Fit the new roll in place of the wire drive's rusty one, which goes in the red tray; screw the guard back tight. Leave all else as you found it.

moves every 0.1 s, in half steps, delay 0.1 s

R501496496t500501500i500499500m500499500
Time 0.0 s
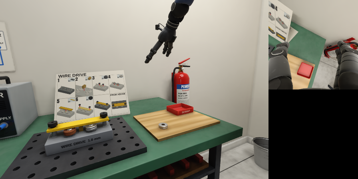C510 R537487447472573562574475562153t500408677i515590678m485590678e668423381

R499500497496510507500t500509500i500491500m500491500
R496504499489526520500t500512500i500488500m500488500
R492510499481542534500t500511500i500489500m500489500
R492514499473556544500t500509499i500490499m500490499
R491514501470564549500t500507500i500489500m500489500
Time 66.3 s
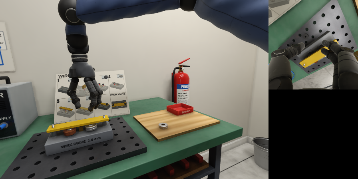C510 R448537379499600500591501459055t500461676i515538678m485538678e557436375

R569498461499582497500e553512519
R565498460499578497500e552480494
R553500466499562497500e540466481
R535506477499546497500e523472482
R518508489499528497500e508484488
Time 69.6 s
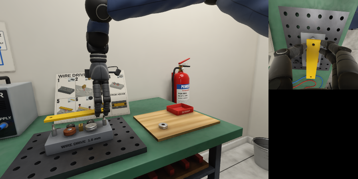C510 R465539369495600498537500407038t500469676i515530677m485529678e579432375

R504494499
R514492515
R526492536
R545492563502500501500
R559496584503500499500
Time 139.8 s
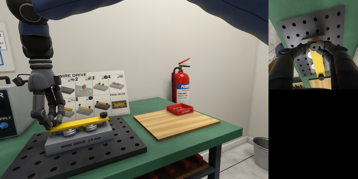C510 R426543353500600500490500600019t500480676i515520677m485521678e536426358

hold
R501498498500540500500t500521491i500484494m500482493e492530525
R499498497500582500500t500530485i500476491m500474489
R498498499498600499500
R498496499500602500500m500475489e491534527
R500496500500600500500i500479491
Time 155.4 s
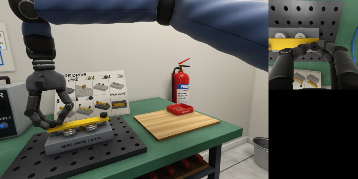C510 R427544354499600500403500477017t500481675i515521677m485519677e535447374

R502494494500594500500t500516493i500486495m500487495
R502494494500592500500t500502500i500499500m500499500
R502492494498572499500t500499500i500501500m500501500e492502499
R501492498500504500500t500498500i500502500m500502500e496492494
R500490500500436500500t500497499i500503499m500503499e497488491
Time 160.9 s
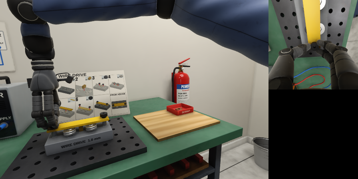C510 R426544355500600500515500401017t500481675i515520678m485520677e535443372

R505494497500596500500e494522513
R505494497500596500500t500526487i500477490
R505494497500596500500
R506494496501592498500
R504492495501590498500
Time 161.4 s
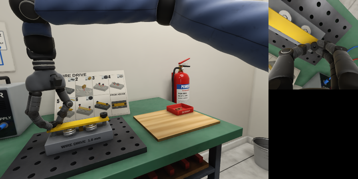C510 R427544355499600500431499427017t500481675i515520678m485520677e535448375

R504492495500588500500e497486489
R504494495500586500500e501486490
R502492494500590500500
R501492496500594500500
R501494498500570500500
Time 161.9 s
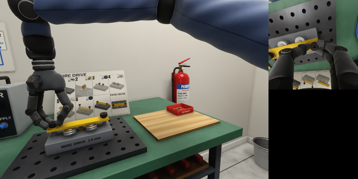C510 R427544354500600500400500501017t500481675i515519677m485521677e535447374

R502494501500532500500t500525488i500482492m500475490
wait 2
Rt500517493i500489496m500483494
Rt500504499i500497499m500496499
Rt500499500i500501500m500501500
Rt500498500i500502500m500502500
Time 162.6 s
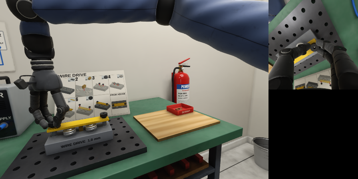C510 R427543353500600500405500531018t500480676i515518678m485524678e535447375

Rt500497500i500503500m500503500
Rt500495500i500507500m500504500
R504496501t500490501i500512500m500507500
Ri500512500m500504500
hold
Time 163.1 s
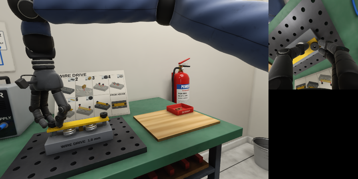C510 R427543354500600500405500532034t500472676i515527678m485530678e535447375

Ri500502500
R501490496t500494500i500504500m500505500
R501472496t500486500i500511500m500513500e502480488
R504448495503494505500t500480500i500518500m500519500e515460480
R511426491510476514500
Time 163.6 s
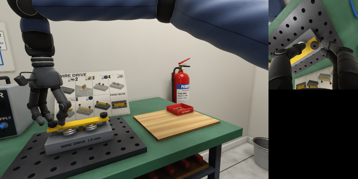C510 R427540354500600500405500532055t500461677i515538678m485538678e535445374

R523412488517462524500
R538408481522454528500
R552414470527450528500
R565430460531450527500
R575444455534452524500
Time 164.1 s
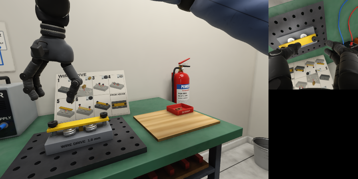C510 R436518349474596514404475491080t500448677i515550678m485550678e557436375

R580458454535456522500e591520529
R573470456532464517500e578520525
R557480468524474512500e565502506
R536486478517482507500e551488493
R519492487
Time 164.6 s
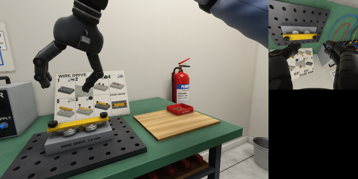C510 R453509340451583526419467452080t500448677i515550678m485550678e580437380

R506496494503498499500
R501498498
hold
R506500502499500497500t500506500i500494500m500494500
R510510516497498491500t500512500i500488500m500488500e514504502
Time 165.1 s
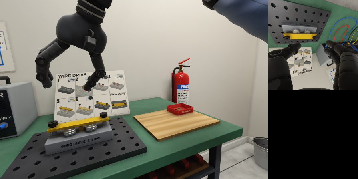C510 R454509339450582527420469449080t500448677i515550678m485550678e584435379

R515526532493496483500t500512500i500488500m500488500e525494495
R524542550488494473500t500512500i500488500m500488500e528480486
R529554566484492465500t500512500i500488500m500488500e519476481
R531558573482492463500t500506499i500496499m500495499e497494495
R531562575483490461500t500501500i500499500m500498500e478488489
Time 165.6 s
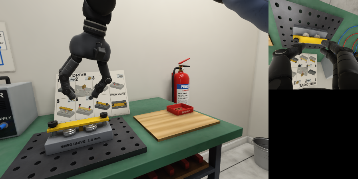C510 R460520352470594516417482447045t500466677i515533678m485533678e588431375

R529560572482490463500t500504499i500497499m500497499e463480484
R528552564485492468500t500516496i500487497m500487497e455490490
R524540550489494475500t500503500i500496500m500497500
R515526532493496483500t500507498i500494499m500494499
R508510513497498491500t500493502i500504502m500504502
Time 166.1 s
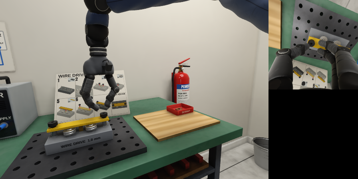C510 R467535369497600501418498442029t500475675i515526677m485526677e580429373

Rm500503501
R503496497i500503501
hold
R503502499
R503518499
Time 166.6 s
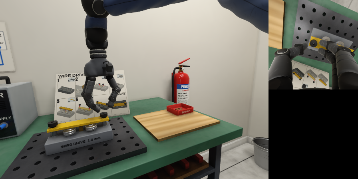C510 R468536370500600500419500442037t500470676i515529678m485529678e578428372

R504530499
R504532499
R503522499t500505500i500495500m500494500
R501508498t500511500i500488500m500488500
Rt500511500
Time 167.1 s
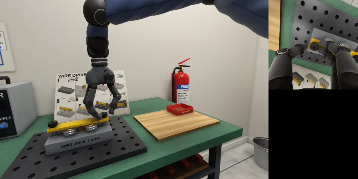C510 R468543371500600500419500442033t500472676i515527678m485527678e577431375

Rt500504499i500496499m500496499
Rt500512495i500491496m500490496
R503498499t500523489i500483492m500482492
Rt500527486i500479491m500478490
Rt500528486i500478491m500477490
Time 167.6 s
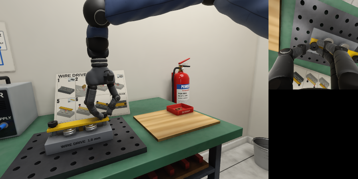C510 R468543371500600500419500442018t500480675i515520677m485520677e577432375

Rt500529485i500476490m500475489
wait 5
R501492496
hold
hold
R503492497500530500500
R503492497500562500500
R501494496500574500500e496500501
R501494496500570500500e494484487
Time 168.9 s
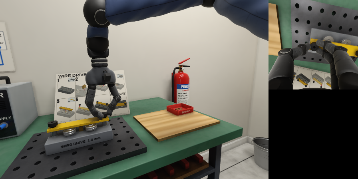C510 R468543370500600500408500461017t500480675i515518677m485520677e577433377

R501494498500544500500i500480492m500472489
R501494503500518500500
Ri500483493m500470488
hold
R501494503
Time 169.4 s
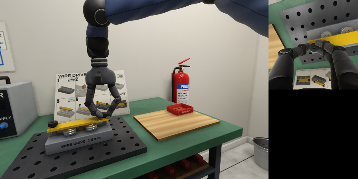C510 R468543369500600500400500492016t500481675i515515676m485523678e577431375

Rt500527487i500485493m500471488
Rt500513495i500493497m500486495
Rt500499500i500501500m500500501
Rt500498500i500502500m500501500
Rt500497500i500502500m500502500
Rt500497499i500503499m500503499
Rt500492500i500511500m500507499
Rt500491501i500513500m500506500
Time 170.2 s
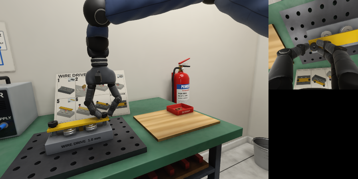C510 R468543370500600500400500493023t500477675i515519677m485525678e577431375

Rt500494502i500513501m500504500
Rt500497501i500505501m500501500
Rt500498501i500502501m500501500
R501484496t500490500i500508500m500510500
R503464497502500501500t500482500i500517500m500518500
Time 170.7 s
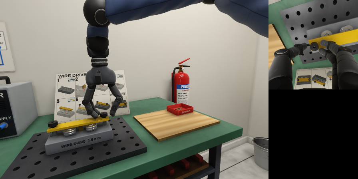C510 R468543370500600500400500493041t500468676i515532678m485531678e577431375

R506438494508488507500t500482500i500517500m500518500
R512418489516470516500i500512500
R524410478525458521500
R536412467529454522500t500498500e594492488
R545422458532452519500e599504494
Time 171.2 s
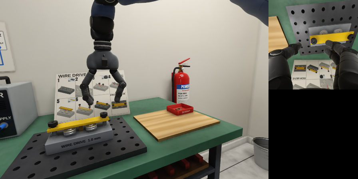C510 R470527368489599510404492474078t500449677i515549678m485550678e589425370

R556440451534454517500
R562452444535458515500
R565462441536460512500
R559470446535464509500
R545480458527474507500
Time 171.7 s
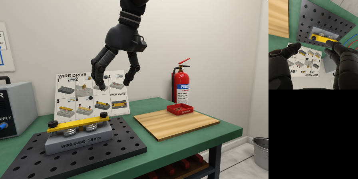C510 R485511356465589530425493434079t500449677i515550678m485550678e617425366

R530488472516484503500
R514494488506492500500
hold
R501498498
hold
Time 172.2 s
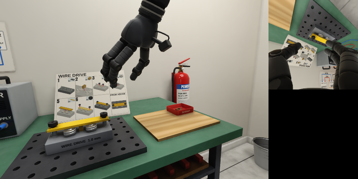C510 R491508350457582537436501423079t500449677i515550678m485550678e626426364

hold
hold
R501498496
R501500496
hold
hold
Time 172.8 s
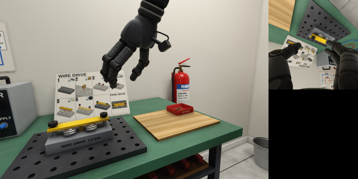C510 R491508350457583537435501424079t500449677i515550678m485550678e625426364

R503496497
hold
hold
hold
hold
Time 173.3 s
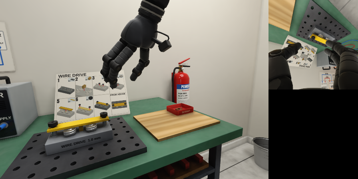C510 R491508350457583537435501424079t500449677i515550678m485550678e626426364

hold
hold
hold
hold
hold
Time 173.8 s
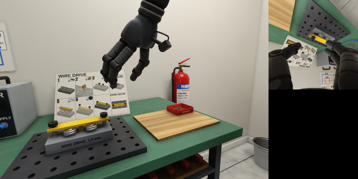C510 R491508350457583537435501424079t500449677i515550678m485550678e626426364

done
